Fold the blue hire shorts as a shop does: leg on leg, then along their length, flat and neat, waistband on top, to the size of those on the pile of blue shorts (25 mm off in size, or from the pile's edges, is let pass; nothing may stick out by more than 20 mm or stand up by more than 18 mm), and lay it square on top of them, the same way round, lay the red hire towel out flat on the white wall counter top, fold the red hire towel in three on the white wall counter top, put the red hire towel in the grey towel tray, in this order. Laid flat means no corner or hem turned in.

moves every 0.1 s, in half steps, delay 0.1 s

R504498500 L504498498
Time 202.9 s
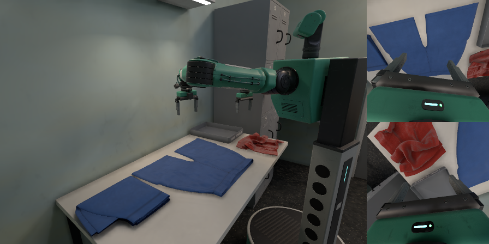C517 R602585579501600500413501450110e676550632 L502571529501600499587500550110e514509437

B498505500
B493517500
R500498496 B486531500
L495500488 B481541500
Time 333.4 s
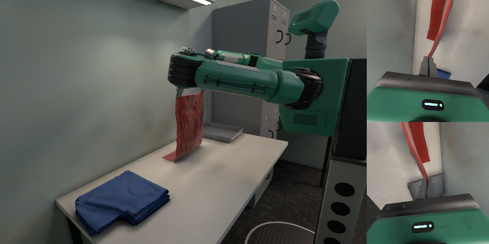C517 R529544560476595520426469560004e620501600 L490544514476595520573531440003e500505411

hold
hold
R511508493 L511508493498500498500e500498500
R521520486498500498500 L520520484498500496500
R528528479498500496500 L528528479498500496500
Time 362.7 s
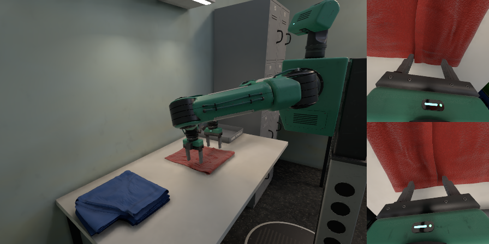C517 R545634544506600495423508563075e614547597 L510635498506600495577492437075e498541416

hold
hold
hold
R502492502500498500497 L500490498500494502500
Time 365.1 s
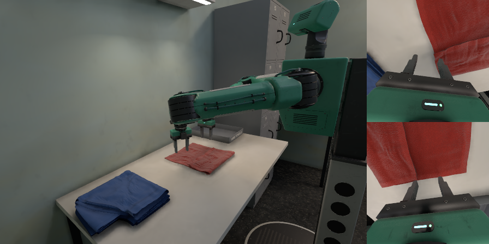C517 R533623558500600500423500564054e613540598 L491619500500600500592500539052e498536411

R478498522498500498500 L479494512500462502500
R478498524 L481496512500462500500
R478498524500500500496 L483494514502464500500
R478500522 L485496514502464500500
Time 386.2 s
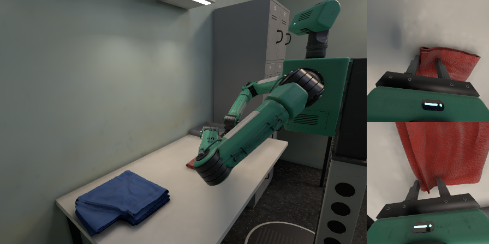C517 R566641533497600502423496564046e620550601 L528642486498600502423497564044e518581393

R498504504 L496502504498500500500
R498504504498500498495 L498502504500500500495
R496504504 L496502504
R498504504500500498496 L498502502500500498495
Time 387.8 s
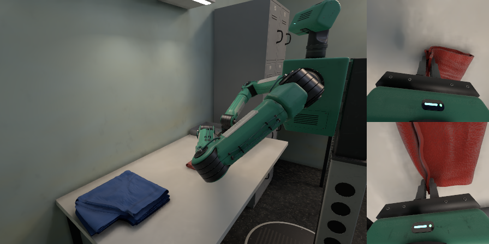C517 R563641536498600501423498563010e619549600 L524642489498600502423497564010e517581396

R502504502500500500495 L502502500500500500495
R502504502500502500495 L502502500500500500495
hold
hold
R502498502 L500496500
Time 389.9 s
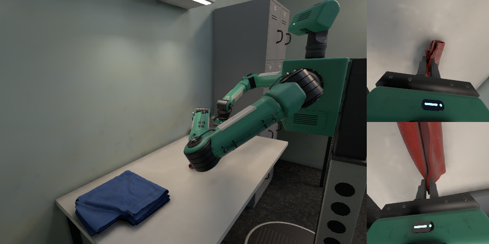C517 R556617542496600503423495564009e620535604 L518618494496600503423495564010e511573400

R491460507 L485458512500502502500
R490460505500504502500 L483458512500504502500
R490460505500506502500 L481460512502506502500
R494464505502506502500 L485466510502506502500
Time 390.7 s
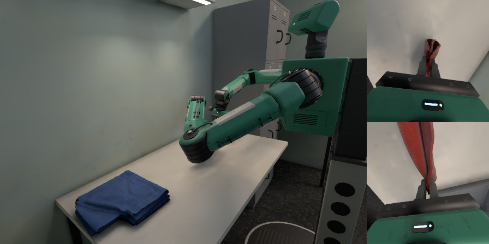C517 R553604544495600505426493567009e620527605 L512604498495600504427493568010e507567405

hold
hold
hold
hold
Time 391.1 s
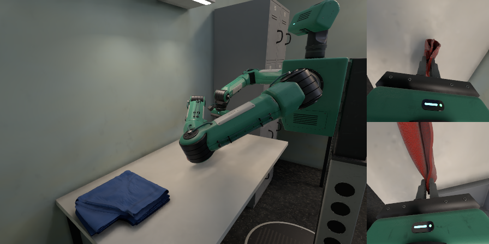C517 R553604544495600505427493567009e620527604 L511604498495600505427493568010e507567405

hold
hold
hold
hold
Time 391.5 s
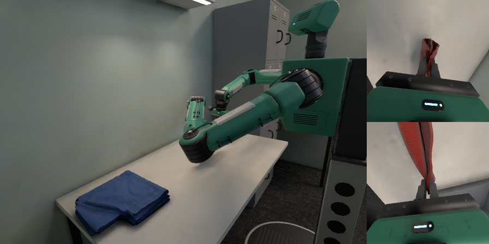C517 R553604544495600505426493567009e620527604 L511604498495600505427493568010e507567405

hold
hold
hold
hold
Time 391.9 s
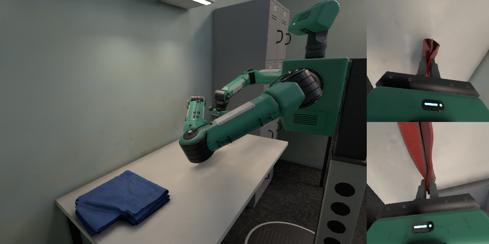C517 R553604544495600505426493567009e620527604 L511604498495600505427493568010e507567405

hold
hold
hold
hold
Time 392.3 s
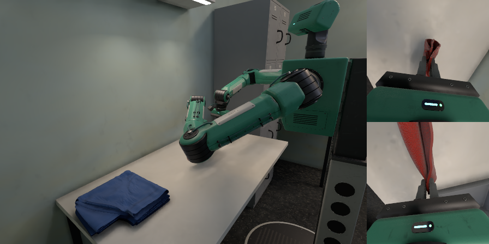C517 R553604544495600505426493567009e620527604 L511604498495600505427493568010e507567405

hold
hold
hold
hold
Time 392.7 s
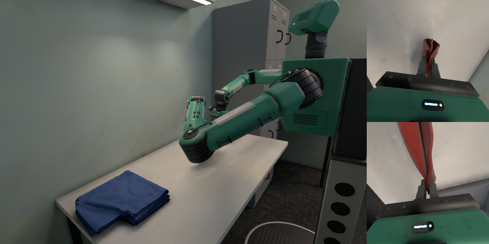C517 R553604544495600505426493567009e620527604 L511604498495600505427493568010e507567405

hold
hold
hold
R500496498500504502500 L494494503500504502500
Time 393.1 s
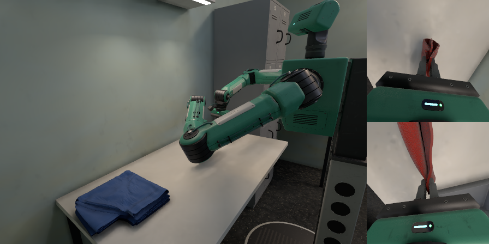C517 R553604544495600505426493567009e620527604 L511604498495600505427493568010e507567405

R500492496502508502500 L487490507502508502500
R497488492502512502500e487488493 L479486512502512502500
R495486490502516504500 L475486515502516504500
R495484490502518504500 L473484515502518504500
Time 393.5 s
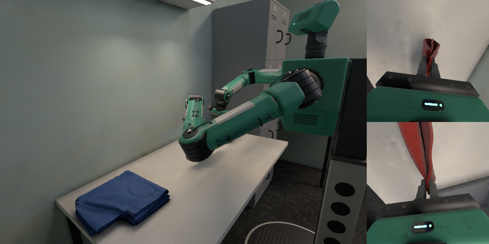C517 R552602543494600506430492571009e619526604 L508603500494600506430492571010e507566406

R495482490502518502500 L472482517502518504500e491480513
R493482489502518502500 L470482519502518502500
R491482489502520504500 L470482521504520502500
R491482487504522504500 L468480521504522504500
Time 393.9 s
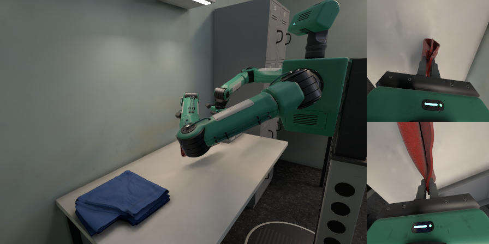C517 R550599541494599508440489579009e616524602 L502600504493599508440490579009e505563408

R490480485504522502500 L466478524504522504500
R488478485504522502500 L464478526504522504500
R486478485504522504500 L466478526504522504500
R486478483504522504500 L469476527504522504500
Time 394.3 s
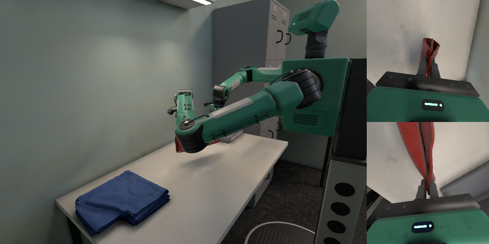C517 R547595538494599512453486587009e612522599 L494596509493599512453486587009e504560411

R486478483504524502500 L471476527504522504500
R486476483504524502500 L471476527504524502500
R484478484504522502500 L469476527504524502500
R484482484502520502500 L473480527504522502500
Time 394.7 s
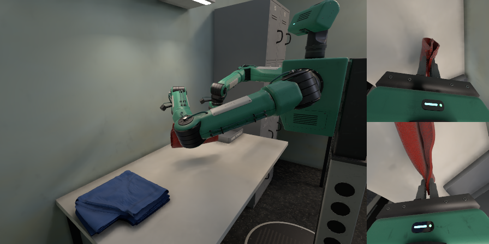C517 R544591534495598517469483593009e607520595 L486592514494599516469483593009e502557416

R484486486504520502500 L476484525504520502500
R484488486504520502500 L476488523504518504500
R486492485504518502500 L478492522504518502500
R487496487504518502500 L482496522502518502500
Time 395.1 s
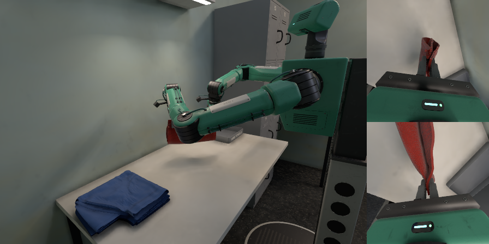C517 R540588531496598520483480596009e602518590 L480588520496598520483480596009e502555420

R487496487502516502500 L484496520502516502500
R489496491502514500500 L488496517502514502500
R493498493502510500500 L491494513502510502500
L499496506
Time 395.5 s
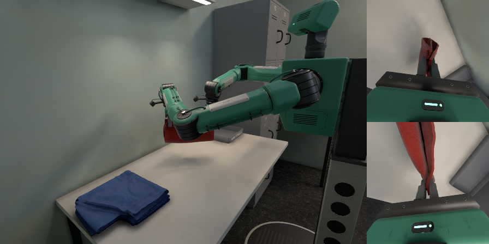C517 R536587528499597522494478597009e598518585 L476588524498598522494478597009e502554425

L502498502500502500500
hold
hold
hold
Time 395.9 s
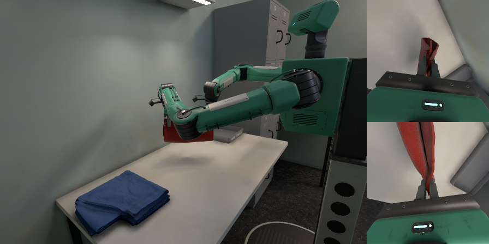C517 R536588528499597523496477597009e597518585 L475588525499597522496478597009e502554425

hold
B500500498
B502500491
B504501480
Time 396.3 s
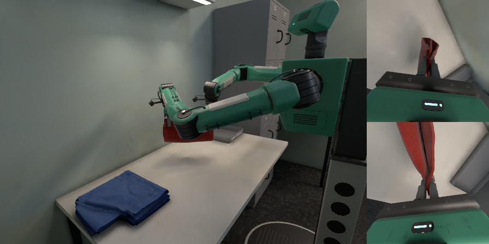C517 R536588528499597523496477597009e597518585 L475588525499597522496478597009e501554426

B506502467
B507503456
B509503446
L504496500 B511503438
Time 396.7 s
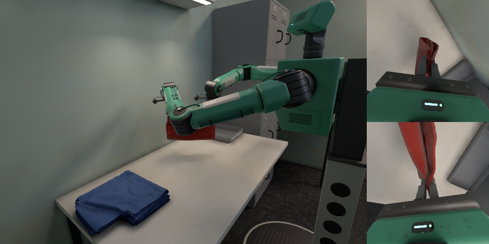C517 R542588541502597523507477597009e611518592 L481588545501597522507478597009e495554447

B512503431
B513503425
B513503423
B514503421
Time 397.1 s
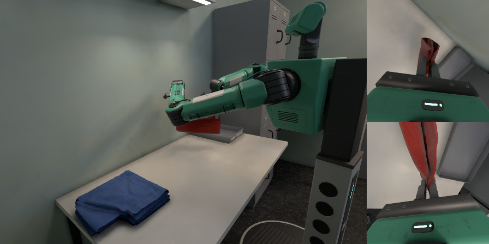C517 R554588561506597522524477594009e629518598 L495588576505597522524478594009e492554473

B513503424
B513504426
R502496498500502500500 B512504431
B511503438
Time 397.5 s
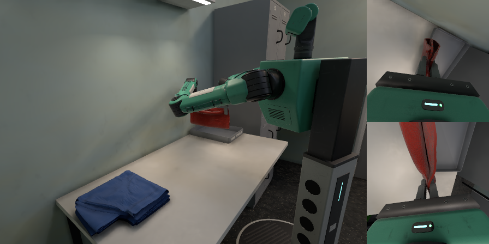C517 R575588582510597520545477586009e656518601 L521588610510598520545478586009e494554511

B509502447
B507502457
B505501469
R502498496 B504501481
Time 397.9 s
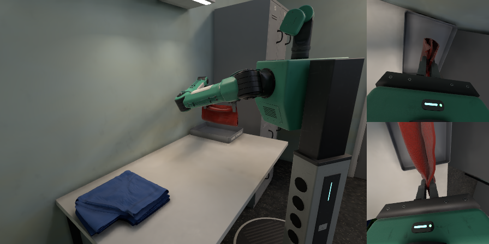C517 R592587594514597518559478578009e675518599 L544588631513598518559478578009e501554537

B502501492
hold
hold
hold
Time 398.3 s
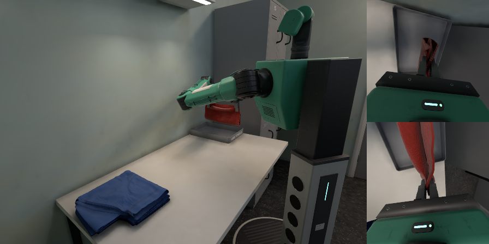C517 R596587597514597517562477575009e680518599 L549588635514598517562478576009e503554543

hold
hold
hold
hold
